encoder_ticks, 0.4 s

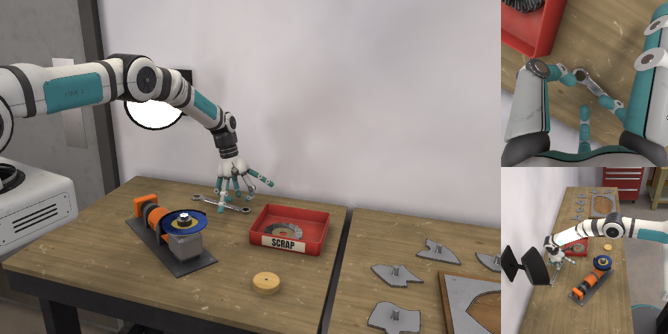R joints -1 81 42 -18 58 -65, 777 -53 899, 1 -26 -97, 25 94 -25, 49, tips 0 -33 134, 113 -37 129, 19 26 133, -19 26 133, -113 -37 129. Torso joints 852. Base. Camera -221 -682 1480, 80 47 -37, 51 -86 0
2038,2971,2530,1846,2702,1310,49,0,-33,134,113,-37,129,19,26,133,-19,26,133,-113,-37,129,852,0,0,2048

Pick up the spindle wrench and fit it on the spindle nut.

2041,2979,2523,1803,2710,1158,48,0,-33,134,112,-37,129,19,26,133,-19,27,133,-112,-37,130,852,0,0,2048
